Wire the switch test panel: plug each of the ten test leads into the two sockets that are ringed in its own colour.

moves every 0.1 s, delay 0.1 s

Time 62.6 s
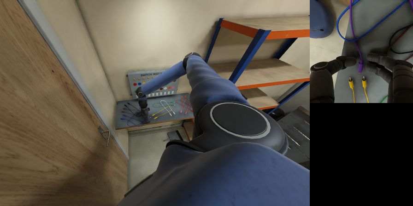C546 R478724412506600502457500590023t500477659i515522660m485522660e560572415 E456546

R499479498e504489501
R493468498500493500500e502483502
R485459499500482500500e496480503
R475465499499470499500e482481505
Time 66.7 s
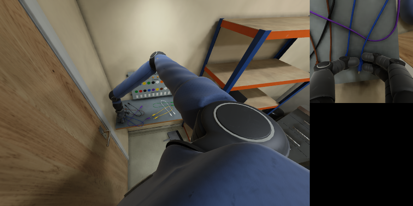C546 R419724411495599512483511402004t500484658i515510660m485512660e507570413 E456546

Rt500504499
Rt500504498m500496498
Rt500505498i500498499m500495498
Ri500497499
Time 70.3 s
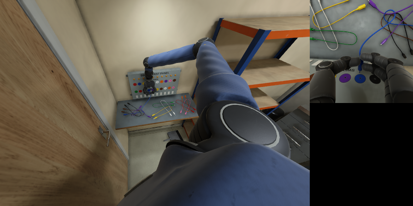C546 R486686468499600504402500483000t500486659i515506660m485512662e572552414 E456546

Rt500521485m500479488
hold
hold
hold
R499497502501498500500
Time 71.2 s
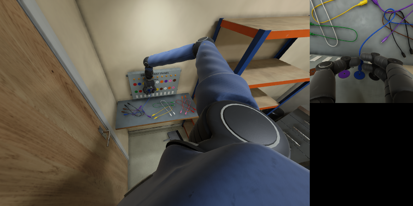C546 R485685471498600506402499479000t500486660i515506659m485512662e571552414 E456546

R499501503
R499500502
R500500502
R500499503
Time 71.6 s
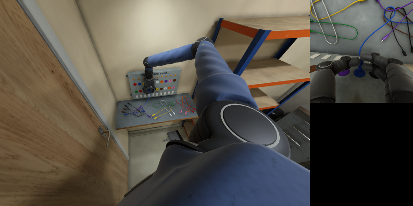C546 R485686474498600506402499478000t500486660i515506659m485512662e570552414 E456546

R499497502
R499497501
R500498501
hold
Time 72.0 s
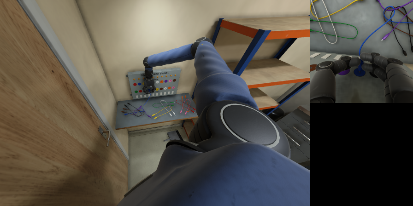C546 R485686475498600506403499478000t500486660i515505659m485512662e569552415 E456546

Rt500522484i500486490
hold
R500497502
R499497504
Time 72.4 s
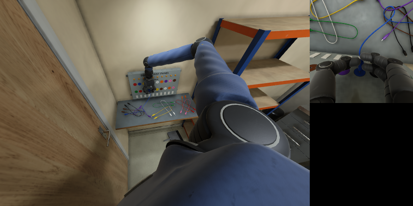C546 R485686475498600506403499478000t500487660i515505659m485512662e569552415 E456546

R499497505
R499497506
R498497508
R498497509
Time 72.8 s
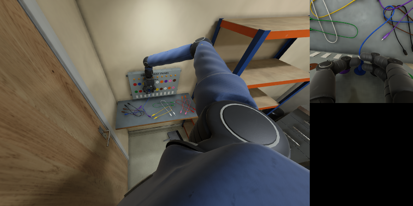C546 R484686476498600506403499478000t500487660i515505659m485512662e568552416 E456546

R498497510
R497497511
R497497510
R498495509
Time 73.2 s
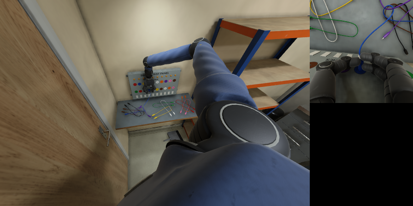C546 R484687478498600506403500478000t500487660i515506659m485512662e566553416 E456546

R498494509
hold
hold
R498495506t500520485i500487491m500480488
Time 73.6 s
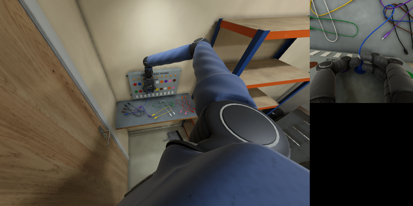C546 R484687478498600506403500477000t500487660i515506659m485512662e566553416 E456546

R498496503t500509493i500497496m500490493
R499496501t500496499i500511500m500504497
R500496499t500490499i500515500m500510498
R500496498t500489500i500516501m500511499
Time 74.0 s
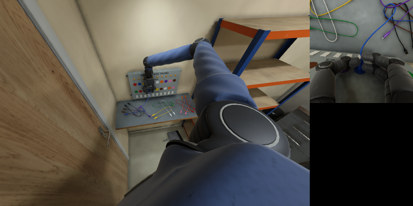C546 R484687477498600507402499478004t500486659i515510659m485514660e567553415 E456546

R500495496t500492500i500512501
R501490489t500497500i500505501m500503501
R502483482i500501500
R502479470i500498500m500499500
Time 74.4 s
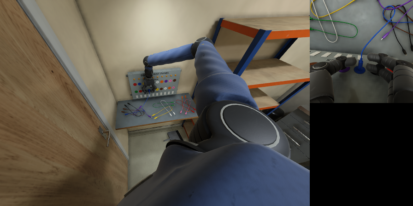C546 R485684474498600507402499478024t500476659i515523660m485523660e570552414 E456546

R499480458t500501500
R490486451499503499500e506494499
R480492450499508499500e494497502
R466494462499521499500e477501507
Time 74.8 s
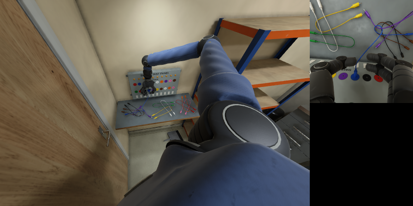C546 R482677457498600507402499481022t500477659i515522660m485522660e576549413 E456546

R457495477499533499500e460504510
R450498491499538500500e450507511
R450504501499538500500e446512509
R465522505499526500500e455519506
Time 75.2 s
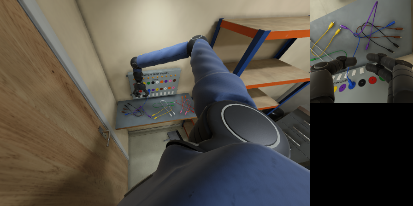C546 R463677449501600506404500530022t500477659i515522660m485522660e562550416 E456546

R484544503500511500500e471525502
R496554501e481528500
R501554500e485530499
R502550499e488529498
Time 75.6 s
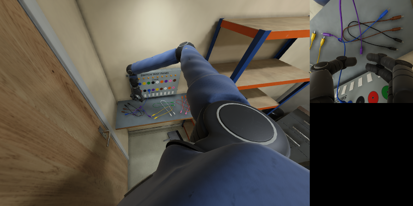C546 R456696450503600505411501546022t500477659i515522660m485522660e547558417 E456546

R501542498e488525498
R500531498
R501523499
R501513499
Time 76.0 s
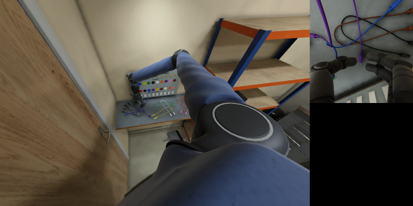C546 R456714450503600505411500545022t500477659i515522660m485522660e542568416 E456546

R501505498
hold
R500498499
hold
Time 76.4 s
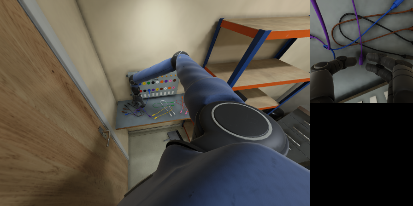C546 R456717450503600505411500545022t500477659i515522660m485522660e542571416 E456546

hold
hold
hold
hold
R499508498
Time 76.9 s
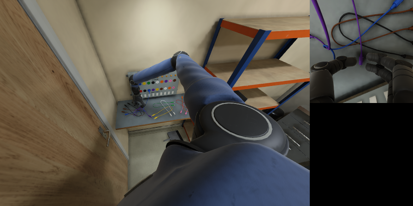C546 R456717450503600505411500545022t500477659i515522660m485522660e542571416 E456546

R498517497
R499518497
R500513499t500504500i500496500m500496500
R500506499i500495500m500495500
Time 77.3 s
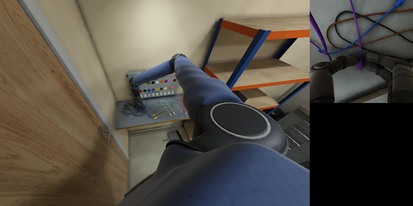C546 R456723450503600505411500545022t500477659i515522660m485522660e539575415 E456546

R500502498t500504500i500495500m500495500
Rt500504500i500495500m500495500
Ri500495500m500495500
Rt500503500i500495500m500495500
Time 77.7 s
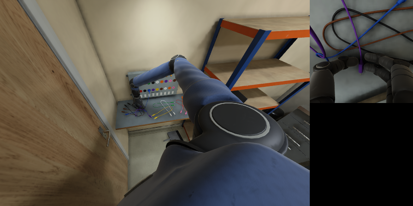C546 R456725450502600505411500545011t500482659i515516660m485516660e539576415 E456546

Rt500504500i500495500m500495500
Rt500499500i500495501m500499500
Ri500495500m500501499
Ri500495500
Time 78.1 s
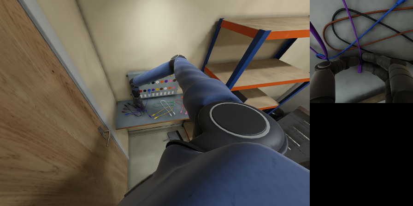C546 R456725450502600505411500545005t500484659i515511660m485513661e539576415 E456546

Ri500495500
Ri500495500
Rt500505498i500498499m500497499
Rt500513493i500493495m500491496
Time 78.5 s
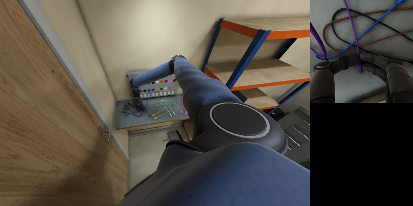C546 R456725450502600505411500545005t500482659i515505660m485514660e539576415 E456546

Rt500520488i500488491m500485492
Rt500519489i500487492m500485492
Rt500514492i500490494m500487494
R500498499t500510494i500493496m500490496
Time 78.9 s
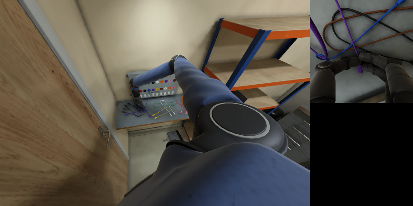C546 R456725450503600506411500545000t500487657i515503658m485513659e539576415 E456546

Rt500508496i500494497m500492497
R500498499
R500492499m500491497e496497501
R500484499
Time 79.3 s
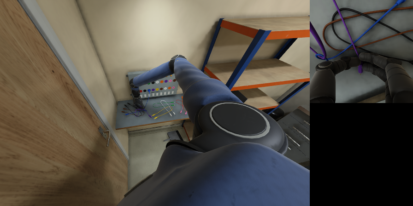C546 R456725450503600506411500545000t500487658i515503659m485513660e539575416 E456546

R500471498
R501460498
R501449499t500510494i500493496m500490495e511475503
R500442498t500512493i500491495m500488495e509472503
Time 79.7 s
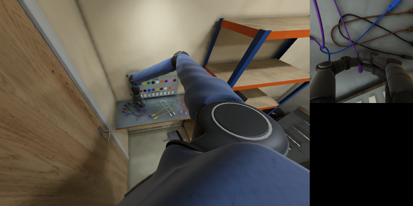C546 R456714450502600506411499545000t500487658i515503659m485513660e543570416 E456546

R500439499t500514491i500490493m500487493e510471502
R501438499t500516489i500488492m500485492
R511444495499497499500t500518488i500487491m500484491
R523453492499491500500t500520486i500485490m500482490
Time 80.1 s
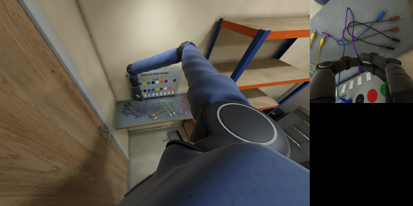C546 R457685450502600506410499544000t500487658i515503659m485512660e553554417 E456546

R540471494500483501500
R554491498499476502500e556493489
R561502504499472503500e561497487
R559504509499471504500e558501483
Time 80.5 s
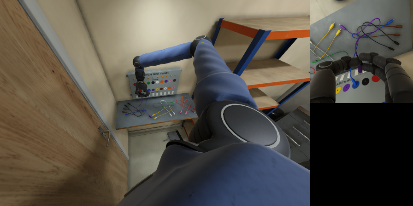C546 R472676449499600506403497522000t500487658i515503659m485512660e571550415 E456546

R553505517499475503500e545503485
R545505525499481502500e529504488
R528509529499490501500e508504497
R512515529e490506504
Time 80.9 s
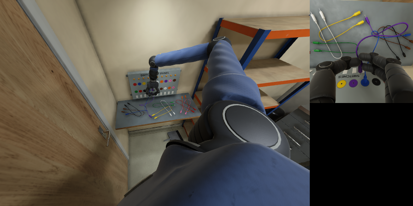C546 R494678457492600503401493486000t500487658i515503659m485512660e590550408 E456546

R501516524
R498513517501500499500
R498507508
R500502502t500519487
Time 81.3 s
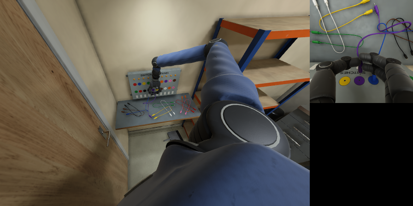C546 R498685468492600502402493483000t500487658i515503659m485512660e586552410 E456546

Rt500516489i500488492m500485492
Rt500513492i500491494m500488494
Rt500510494i500494496m500491496
hold
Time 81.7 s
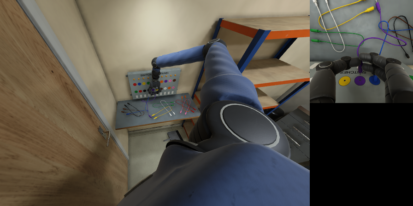C546 R497686469493600502402493483000t500487659i515503660m485512660e585552410 E456546

hold
hold
hold
R500498499
R499498502501501500500
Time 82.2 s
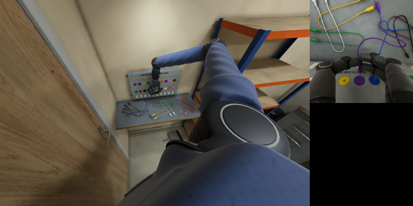C546 R498686469493600502402493483000t500487659i515503660m485512660e585552410 E456546

R498498506501503500500
R497497509500503500500
R497497509500502500500
R498499507
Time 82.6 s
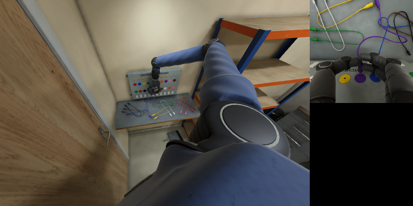C546 R497686472493600503401493486000t500487659i515503660m485512660e583553411 E456546

R499500504
R500500502
R500500502
R499499502
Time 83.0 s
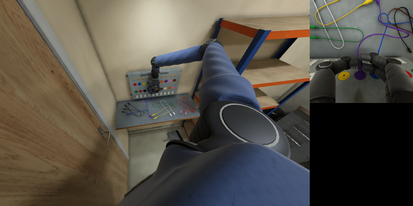C546 R496687474493600503401493487000t500487659i515503660m485512660e581553411 E456546

R499498503t500512493i500492495m500488495
Rt500511493m500489495
Rt500513492i500491494m500488494
Rt500515491i500489493m500486493
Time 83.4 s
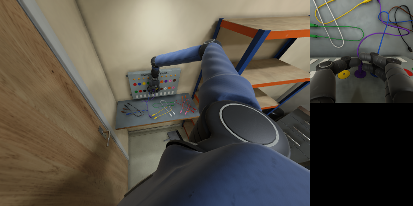C546 R496687476493600503401493487000t500487659i515503660m485512660e581553412 E456546

Rt500517489i500488492m500485492
Rt500518488i500486491m500483491
R500498500t500520486i500485490m500481490
R499498502
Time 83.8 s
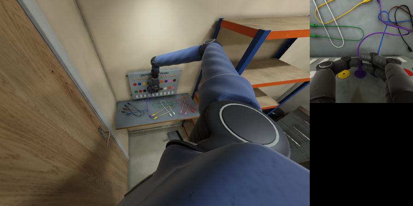C546 R496687476493600503401493486000t500487659i515503660m485512660e581553412 E456546

R499498504
R498497506
R498498507
R498498508i500485489
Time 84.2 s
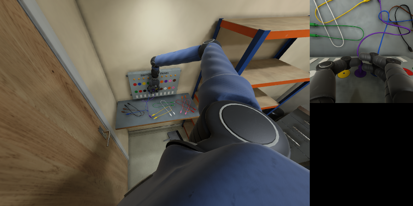C546 R496687477493600503401493486000t500487659i515502660m485512660e579554413 E456546

R498497509
R497497509
R497497509
R497496510
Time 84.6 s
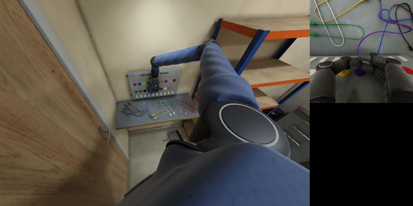C546 R496687479493600503401494486000t500487659i515502660m485512660e578554413 E456546

R498495510
hold
hold
R498496506t500519486i500487490m500483490
R499496503t500509493i500498495m500492495
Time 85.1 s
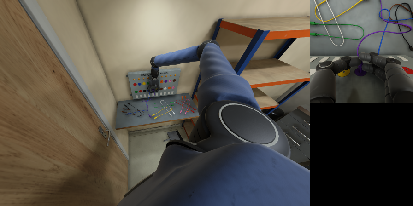C546 R496687479493600504401494486000t500487659i515502660m485512660e578554414 E456546

R499497501t500496498i500513499m500504498
R499497500t500490500i500519500m500509500e496499501
R499496499t500488501i500520501m500510501e496499501
R500496495t500494501i500508501m500504501e498500500
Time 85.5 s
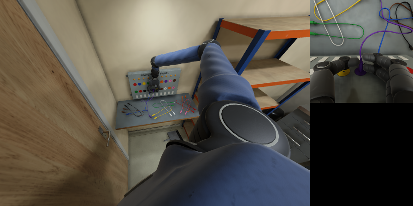C546 R496687479493600504401493487012t500482658i515515659m485517659e579554412 E456546

R502490488500500500500t500493500i500508500m500507500e505499499
R500482484t500496500i500504500e508496498
R489478480500499500500e501494500
R475478478500497499500m500502500e489493504
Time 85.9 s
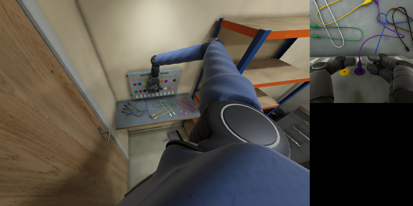C546 R495682474492600504401493487028t500474659i515524660m485525660e582551411 E456546

R458483482501493499500e473494509
R447491487502491499500
R443495490502489499500
R443498490503488499500
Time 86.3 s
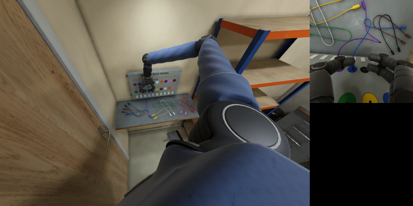C546 R473677467493600506404495473030t500473659i515525660m485526660e568549415 E456546

R443495491504487499500e451498509
R444495491504487499500e450499507
R444495491503488500500e449499504
R445498491503489500500
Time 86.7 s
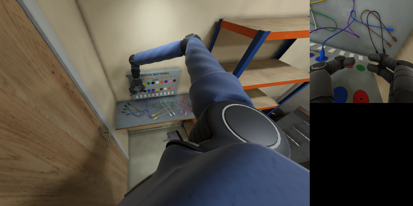C546 R451676464493599509410498457030t500473659i515525660m485526660e553547417 E456546

R445503493503490500500
R449514492502492500500
R464533493502495500500
R480547496e468529497
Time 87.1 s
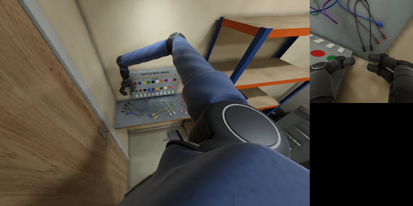C546 R428679461493599511416500445030t500473659i515525660m485526660e532547418 E456546

R493553498e478531496
R500553499
R503548500
R501537502
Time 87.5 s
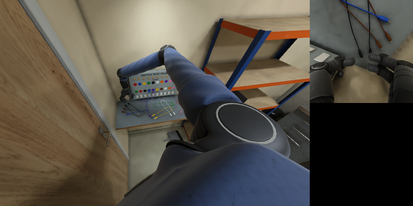C546 R425707461493599511417500444030t500473659i515525660m485526660e520565415 E456546

R500527503
R500518505
R500509504
R500503502
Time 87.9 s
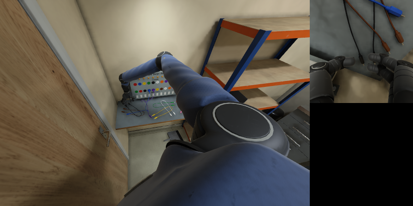C546 R425716463492599511417500445030t500473659i515525660m485526660e517571414 E456546

hold
hold
hold
R499508498500502500500
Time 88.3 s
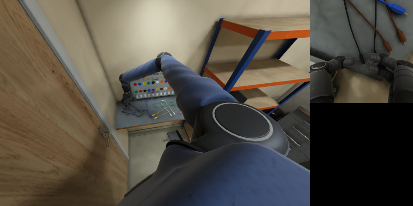C546 R425716463492599512417500445030t500473659i515525660m485526660e516572414 E456546

R498517497500503500500e486514495
R498518497500502500500
R499511499t500505500i500496500m500496500
R501507498t500506500i500495500m500495500
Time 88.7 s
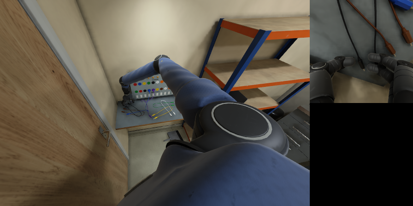C546 R424723463493599512415500447030t500473659i515525660m485526660e513575413 E456546

hold
R501502498t500504500i500496501m500496501
Ri500496501m500496501
Rt500503500m500496500
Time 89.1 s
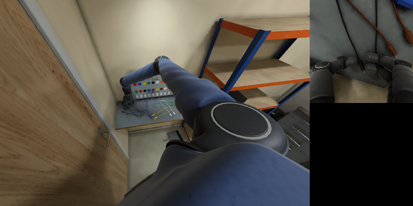C546 R424724463492599511415499447018t500479659i515519659m485520660e513576413 E456546

Rt500503500i500497501m500495500
Rt500504500i500497501m500495500
Rt500504500i500497501m500495500
Rt500504500i500496501m500495500
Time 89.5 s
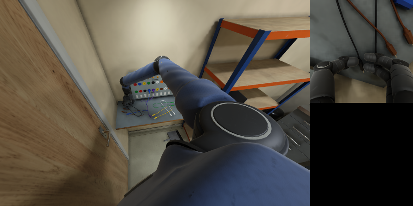C546 R424724463492599511415499447010t500483659i515515659m485516660e513576413 E456546

Rt500504500i500496501m500495500
Rt500504499i500496501m500495500
Rt500500499i500496500m500500499
Ri500495500m500500499
